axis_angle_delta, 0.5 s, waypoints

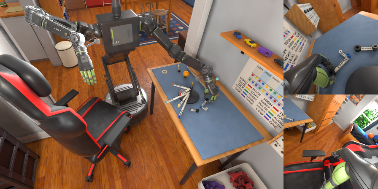R 381 -290 988, 0 0 -100, 100 0 0, 96, tips 15 -12 123, 21 106 124, 4 106 125, -13 107 122, -28 104 102. L 656 452 727, 1 -6 -100, -99 -16 0, 16, tips 15 -32 124, 24 -62 126, 6 -63 125, -10 -40 64, -21 -39 57. Base. Camera 1154 -287 1604, -62 26 -74, 39 92 -1

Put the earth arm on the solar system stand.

right position: 0.0 0.0 0.0; thumb: 0.0 0.0 0.0
left position: -2.3 -2.0 9.3; rotation: 0.03 -0.03 1.00 6.1; gripper: 0.1; thumb: 0.2 -1.6 -0.5; index: -0.1 0.8 -0.3; middle: 0.0 0.7 -0.3; ring: 0.0 0.0 -0.5; little: 0.0 0.0 -0.3
base: 0.0 0.0 0.0
